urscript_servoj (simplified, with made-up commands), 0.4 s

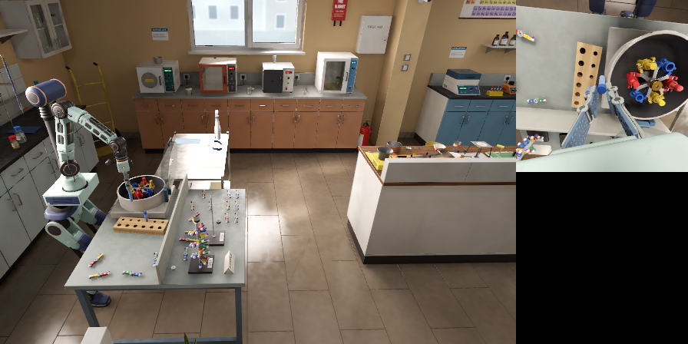R joints -33 7 -47 121 6 54 -37, 394 -74 275, 1 -1 -100, -34 94 -1, 18. Torso joints 340. Base. Camera 1115 -1753 1351, 4 86 -51, 100 -4 1
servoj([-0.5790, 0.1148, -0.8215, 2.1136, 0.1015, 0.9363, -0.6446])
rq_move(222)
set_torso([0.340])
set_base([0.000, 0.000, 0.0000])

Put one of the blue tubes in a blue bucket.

servoj([-0.7698, -0.0869, -0.6360, 2.1439, -0.0635, 1.0627, -0.1701])
rq_move(231)
